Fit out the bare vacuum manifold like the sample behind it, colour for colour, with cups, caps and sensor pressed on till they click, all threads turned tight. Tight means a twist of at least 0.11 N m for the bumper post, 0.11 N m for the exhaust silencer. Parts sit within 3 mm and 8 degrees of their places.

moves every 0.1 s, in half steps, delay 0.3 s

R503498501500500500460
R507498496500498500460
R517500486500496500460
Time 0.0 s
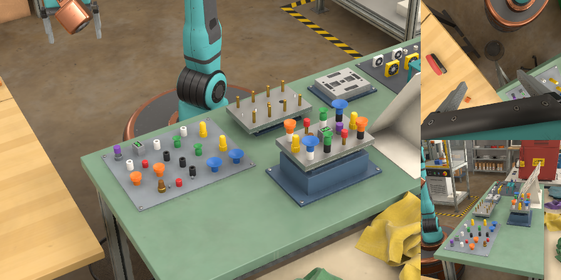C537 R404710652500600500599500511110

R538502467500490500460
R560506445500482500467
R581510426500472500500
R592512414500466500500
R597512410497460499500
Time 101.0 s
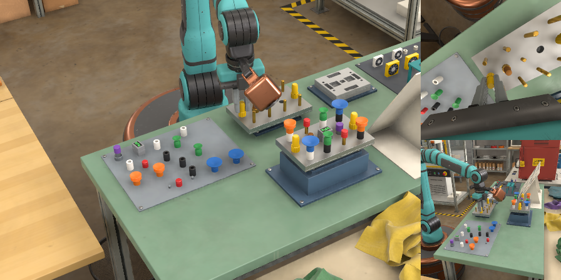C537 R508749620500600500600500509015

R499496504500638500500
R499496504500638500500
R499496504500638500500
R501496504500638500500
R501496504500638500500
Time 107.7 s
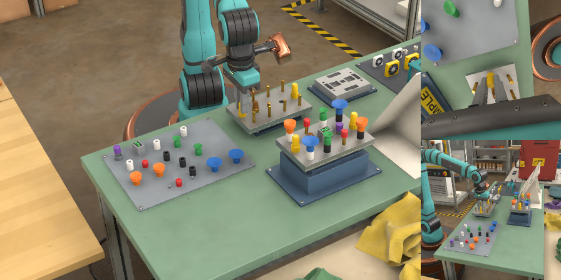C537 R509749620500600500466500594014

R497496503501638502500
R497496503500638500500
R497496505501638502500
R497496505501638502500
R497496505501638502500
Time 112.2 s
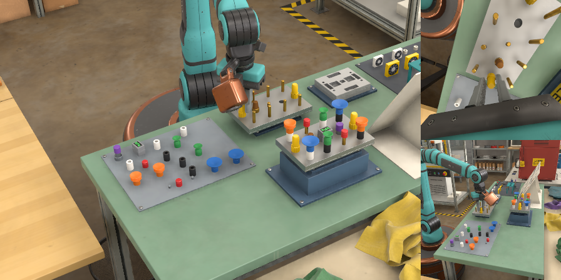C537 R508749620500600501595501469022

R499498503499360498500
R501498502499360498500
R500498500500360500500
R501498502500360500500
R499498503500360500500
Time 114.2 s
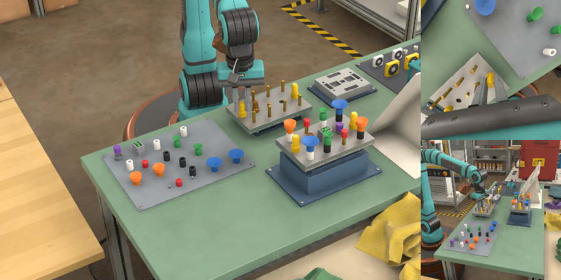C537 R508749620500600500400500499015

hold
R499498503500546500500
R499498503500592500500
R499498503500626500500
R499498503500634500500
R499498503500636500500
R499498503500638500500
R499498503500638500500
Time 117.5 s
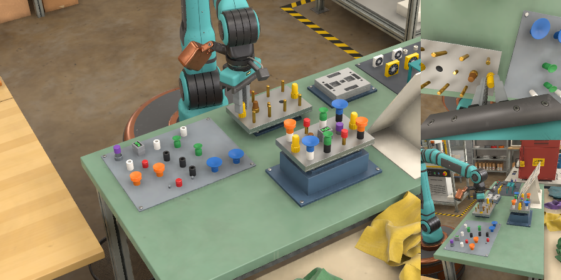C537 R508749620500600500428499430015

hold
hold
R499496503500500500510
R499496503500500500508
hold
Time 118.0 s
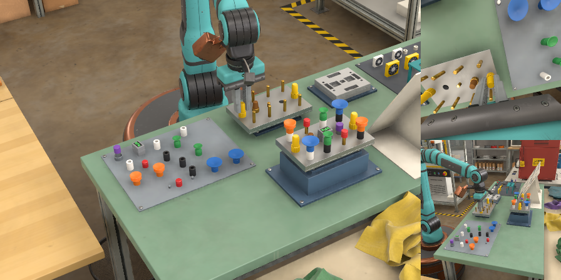C537 R508749620500600500410500457015

R501498502
R501498502500494500500
R501498502500458500500
R499498503500414500500
R499498503499378498500
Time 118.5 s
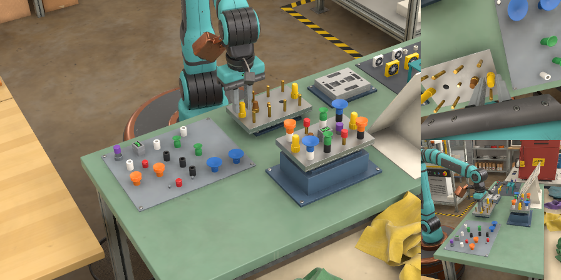C537 R508749620500600500410500457023

R499498503500364500500
R500498500500360500500
R500498500500360500500
R501498502500360500500
R499498503499360498500
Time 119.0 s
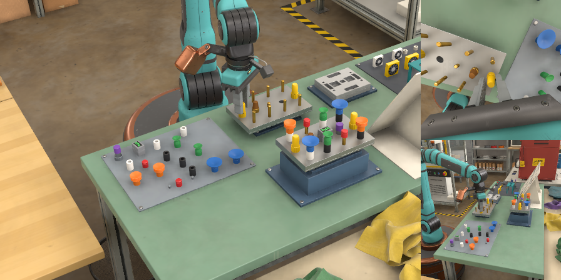C537 R508749620500600500460500408023

R499498503497360499500
R499498503497360499500
R499498503497360499500
R501498502500360500500
R501498502500360500500
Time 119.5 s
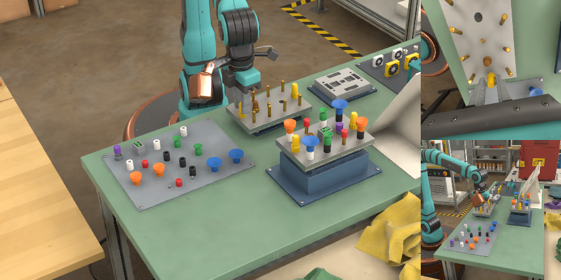C537 R508749620500600501559500419023

R500498500499360498500
R499498503499360498500
R499498503499360498500
R499498503499360498500
R498496501499360498500
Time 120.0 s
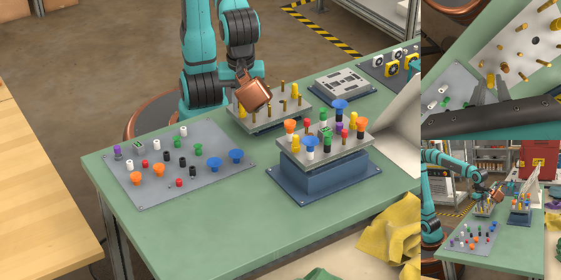C537 R509749620500600500599500510023

R498496501500360500500
R499498503500360500500
R501498502500360500500
R501498502502362499500
R500498500502360499500
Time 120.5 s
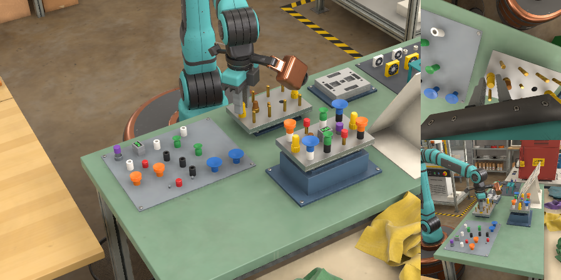C537 R508749620500600499541501591023

R498498501502360499500
R499498503500360500500
R499498503500360500500
R501498502500360500500
R501498502501366502500
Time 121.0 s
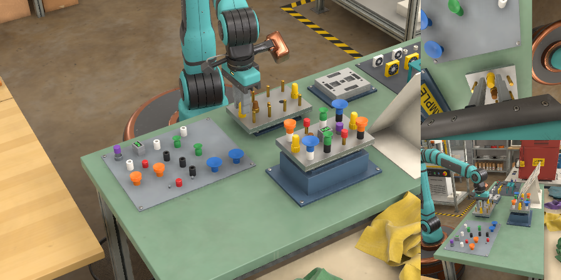C537 R508749620500600500442500581023

R501498502501402502500
hold
R499498503500482500500
R498498501500496500485
hold
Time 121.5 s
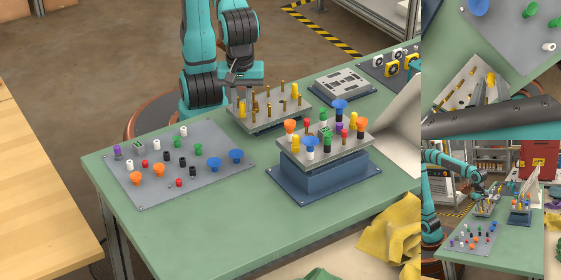C537 R508749620500600500400500503023

hold
hold
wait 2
R501498502500548500500
R501498502500594500500
R501498502500628500500
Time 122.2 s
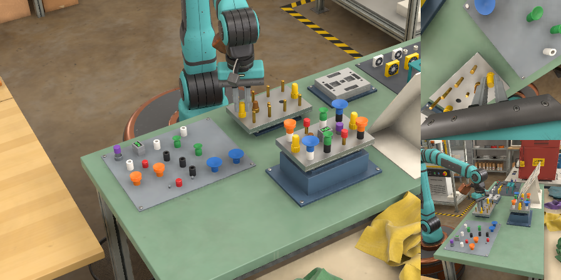C537 R508749620500600500400500499014

R498498501500638500500
R498498501500640500500
R498496501500640500500
R499496503500640500500
R499496503500640500500
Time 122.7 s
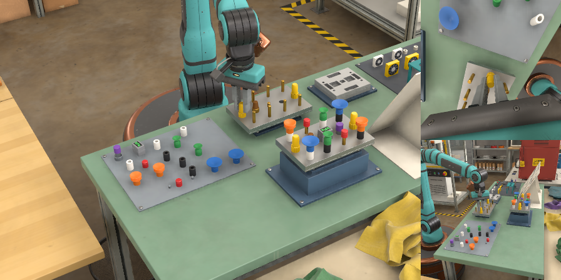C537 R509749620500600500419500558014

R499496503500640500500
R497496503500640500500
R497496503500642500500
R497496503501642502500
R497496503501642502500
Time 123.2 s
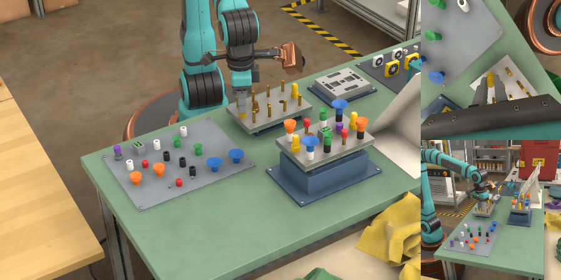C537 R509749620500600500510500600014

R497496505501640502500
R497496505500640500500
R499496504500640500500
R499496504503640501500
R499496504502640499500
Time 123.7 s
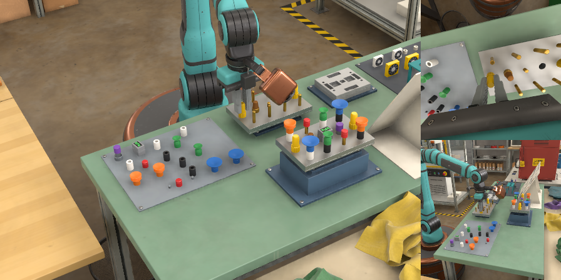C537 R509749620500600500591500541014

R499496504502640499500
R499496504500642500500
R499496503501634502500
R499496503501596502500
hold
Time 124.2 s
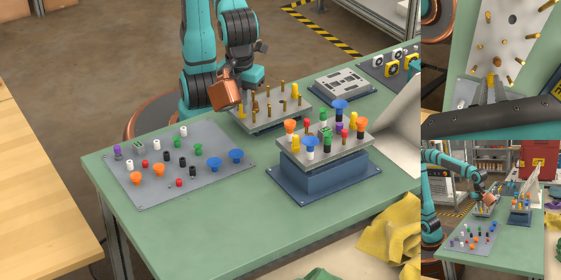C537 R508749620501600500582499442015

R499496503500518500500
hold
R499496503500502500500
hold
R497496503500500500510
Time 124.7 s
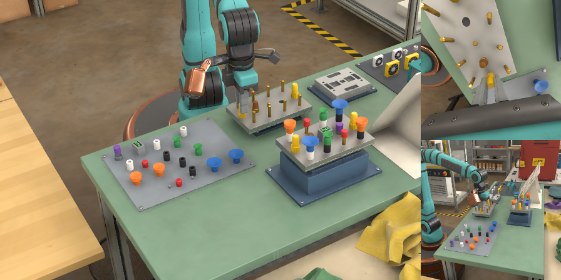C537 R509749620500600500532500405014

R497496503500500500508
hold
hold
R501492502
R501480502
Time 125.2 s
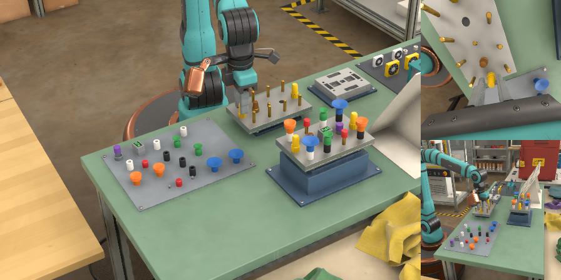C537 R508749620500600500531500405025

R496454501
R491426499
R465422490500496500508
R430444478500486500500
R397476468500476500500
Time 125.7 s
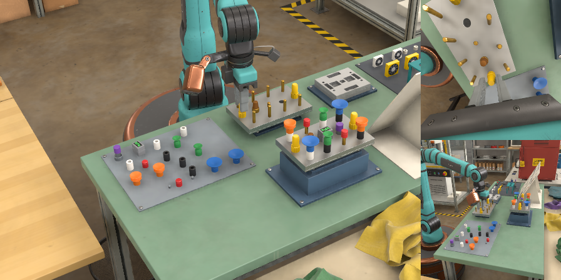C537 R508746620500600500531500405023

R381500463500470500500
R376510462500464500500
R375516463500462500500
R372516461501458502500
R372516461499458503500
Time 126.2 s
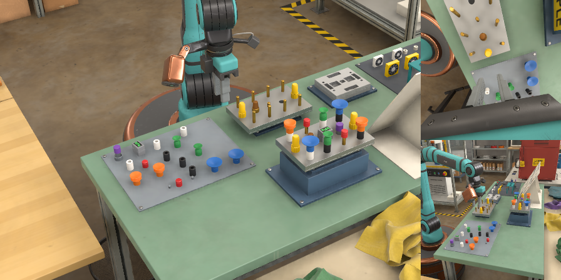C537 R494736615500600500542500409031

R374516461499456503500
R375516463498456501500
R375518463498458501500
R374518461498460501500
R376518460499462503500
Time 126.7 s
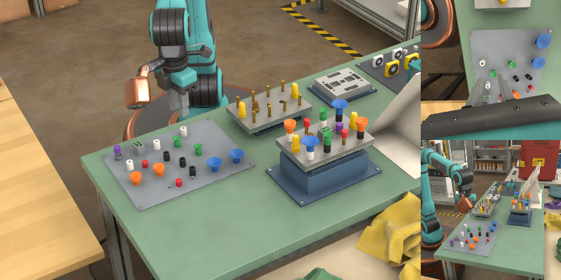C537 R467740606500600500567500426031

R378518461501466502500
R395522468501474502500
R421532477501484502500
R454532487
R477526495
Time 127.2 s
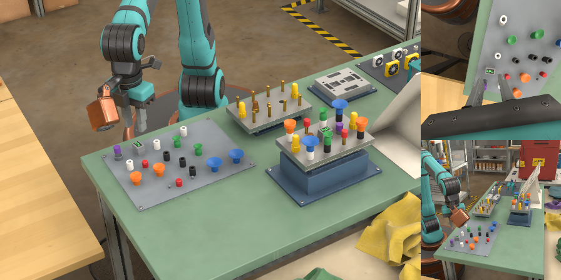C537 R441744597500600500586500449031

R494514500
R498506501498500501500
hold
hold
hold
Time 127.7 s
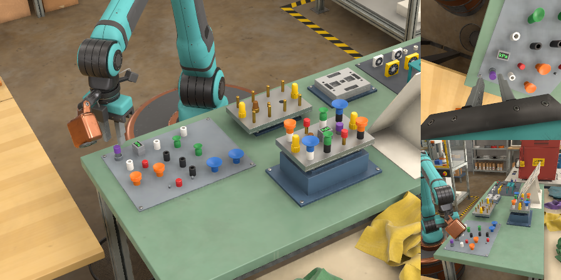C537 R430750594500600501589500455031

R506508500
R508520498
R508532498
R504532499
R503522503
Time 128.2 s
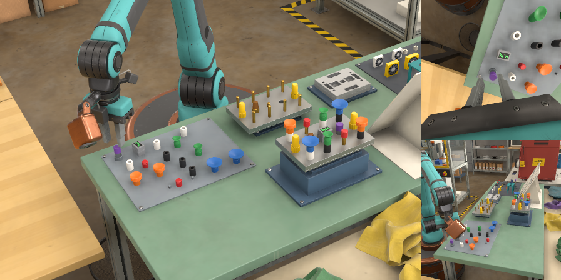C537 R430751594500600500589500455031

R503510503
hold
R503498501500500500479
hold
hold
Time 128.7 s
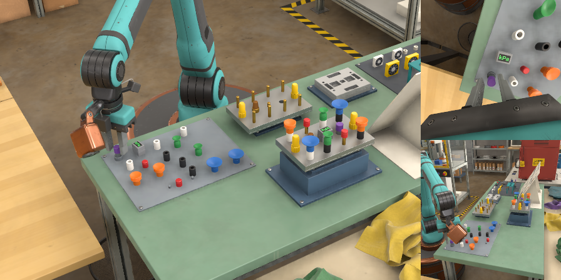C537 R430757593500600500589500455031

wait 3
R501484502
R503466503
R515440508
R535422516
R570430528500498500500
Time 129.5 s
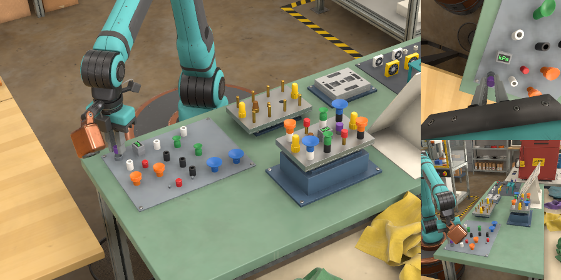C537 R430756593500600500589500455016

R598450538
R618468546500498500500
R625476548500498500500
R625480550500496500500
R625480550
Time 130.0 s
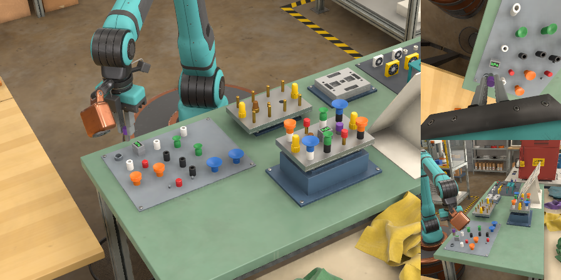C537 R440744597500600500590500455016

R625482550499496498500
R625480550
R625482550501496497500
R627480549
R627480549501496497500
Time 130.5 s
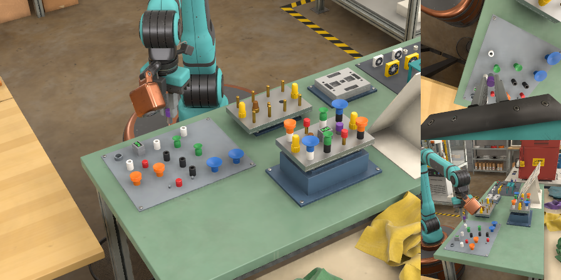C537 R466740607499600500590501457016

R626480552499496498500
R625480550
R625480550499496498500
R625480550
R625482550
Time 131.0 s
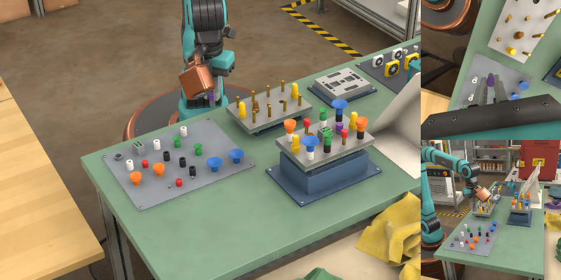C537 R493736617499600500592501460016

R625482550502498499500
R622488547
R606518542
R582550533501498497500
R548570520
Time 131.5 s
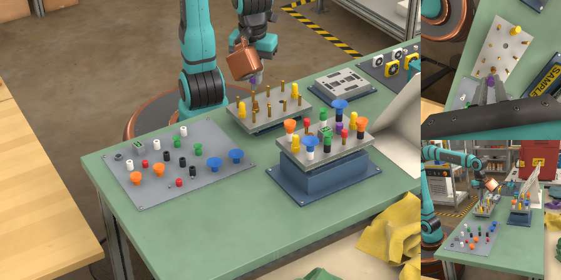C537 R519732628499600499592500462016

R522568510
R506550504
R499530503
hold
R498504501
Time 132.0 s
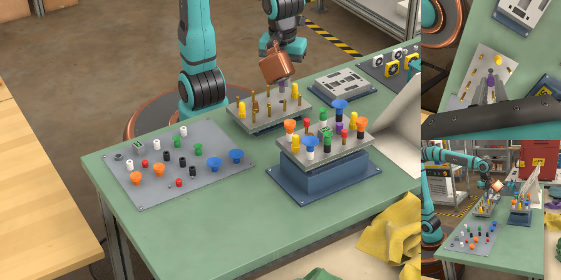C537 R535742634500600501593501463016

hold
hold
hold
R496502501
R496510501
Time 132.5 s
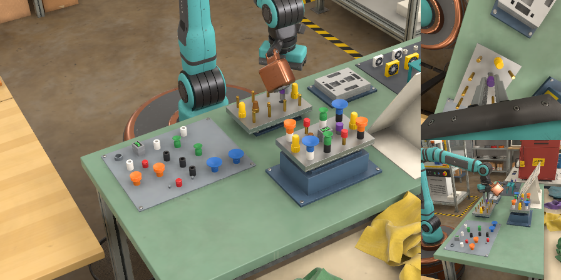C537 R535746634500600500593500463016

R496522501
R496530501
R497524503
R499514503
R499502503498500501500
hold
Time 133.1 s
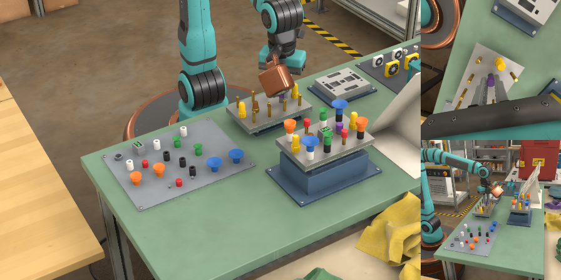C537 R535750634500600501593500463016

hold
hold
R498500501500500500510
R498500501500500500508
hold
hold
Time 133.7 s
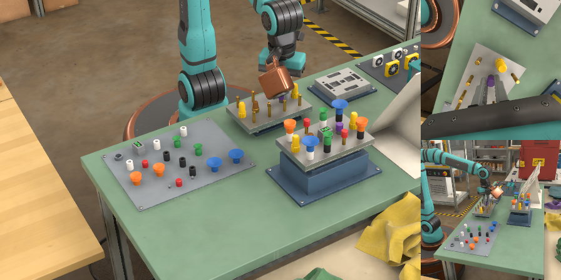C537 R535751634500600500593500463016

R499488503
R499476503
R491452499
R477428493500496500500
R446428482500490500510
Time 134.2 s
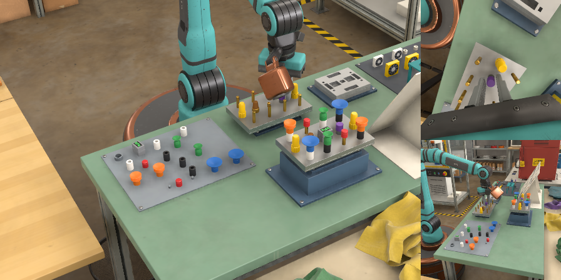C537 R535751634500600500593500463024

R412454469500480500500
R384484460500470500500
R371500453500462500500
R369506452500458500500
R370506454500456500500
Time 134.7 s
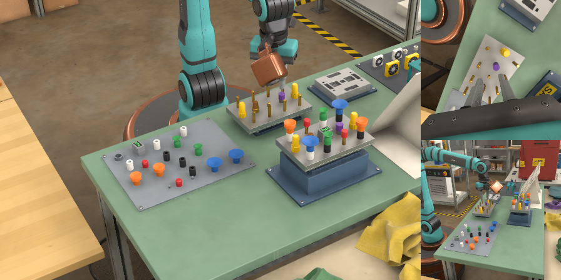C537 R527740631500600500595500468034

R371508453498454501500
R372508455498452501500
R374508454499452503500
R377508456499452503500
R377508456499452503500
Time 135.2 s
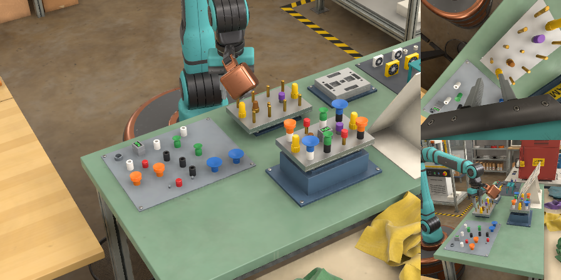C537 R500740621501600500600499498034

R374508454500452500500
R370508454500454500500
R369508452501456502500
R370510454499460503500
R374516454499464503500
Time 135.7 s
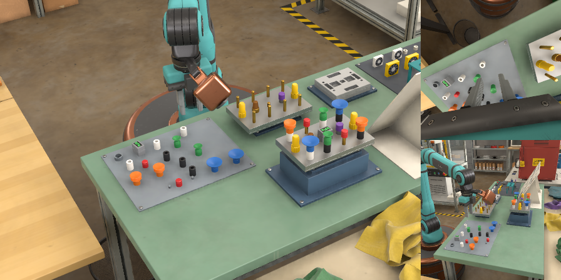C537 R474742611500600500594500533034

R394530463498472501500
R426546473
R462548487
R486536496501498502500
R498518501
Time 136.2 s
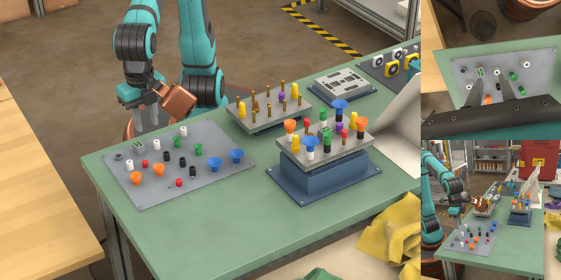C537 R447746600501600500581500559034

R501506502
hold
hold
hold
R503510501
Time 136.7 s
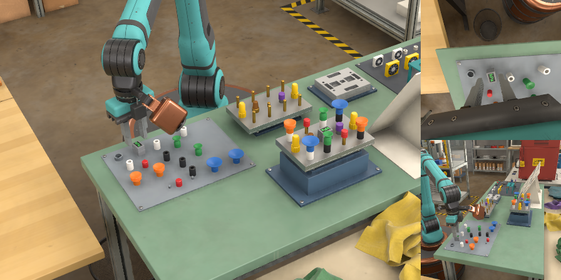C537 R442753598500600500579500561034

R505524503
R505534503
R503534501
R503522501
hold
hold
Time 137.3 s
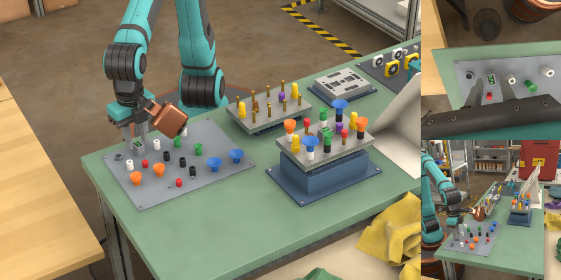C537 R442757598500600500579500561034

R501498502500500500476
hold
hold
hold
hold
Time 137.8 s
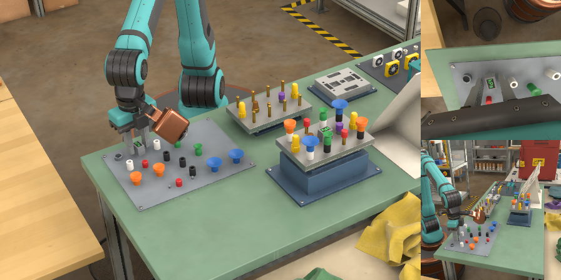C537 R443760598500600500579500561026

hold
R503484501
R503468503
R514442506500504500500
R531424513500510500500
R562428524500526500500
R593446535500542500500
